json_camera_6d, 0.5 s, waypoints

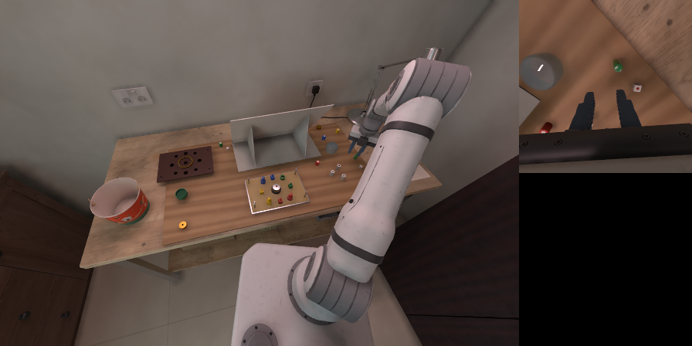R 437 -97 865, 0 59 81, 88 38 -28, 30. Base. Head 5 54. Camera 1543, 0 -59 -81
{"arm": {"position": [0.437, -0.097, 0.865], "rotation": [0.467, -0.714, 0.522, 0.884, 0.376, -0.276], "gripper": 0.030}, "base": [0.000, 0.000, 0.000], "head": [0.083, 0.943]}

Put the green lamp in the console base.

{"arm": {"position": [0.472, -0.113, 0.876], "rotation": [0.499, -0.704, 0.506, 0.867, 0.401, -0.296], "gripper": 0.030}, "base": [0.000, 0.000, 0.000], "head": [0.082, 0.943]}
